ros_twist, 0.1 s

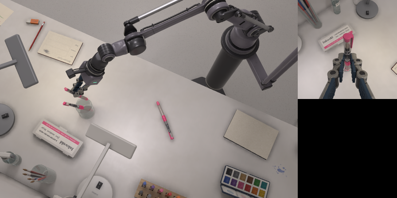R 740 37 258, 59 8 -80, 10 -99 -2, 12. Camera 665 503 1380, -14 -29 -95, -94 34 4

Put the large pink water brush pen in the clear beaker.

twist: {linear: {x: 0.083, y: -0.051, z: -0.041}, angular: {x: 0.01, y: -0.08, z: -0.08}}
gripper: {position: 0.000}
